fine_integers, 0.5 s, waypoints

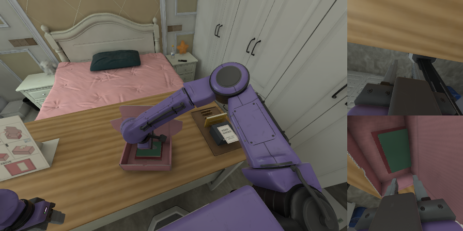R 455 -51 137, 21 -30 -93, 89 -34 31, 42. L 287 353 129, -7 0 -100, -3 -100 0, 40. Base. Head -21 48. Camera 123 -28 688, 63 -24 -74, -36 -93 0
45540,-5115,13723,23026,15323,111,4198,28717,35274,12893,31362,-513,-1158,3989,0,0,0,-3716,8346

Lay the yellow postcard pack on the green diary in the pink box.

37628,-19401,15968,22713,17085,-768,3973,28740,35225,12918,31378,-514,-1156,3989,3,2,1,-3711,8347
